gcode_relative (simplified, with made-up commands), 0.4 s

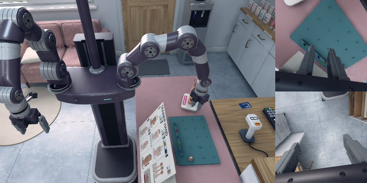R 342 -230 409, 0 0 -100, 0 100 0, 94. L 94 587 217, -1 -1 -100, 81 58 -1, 30. Base. Camera 834 220 1105, -71 1 -70, 4 100 -3

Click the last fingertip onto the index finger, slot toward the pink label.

T1 G91 G1 X0.4 Y0.0 Z-0.1
T2 G91 G1 X88.5 Y-22.1 Z-51.3 A0.3 B-0.3 C-20.4 S29.5
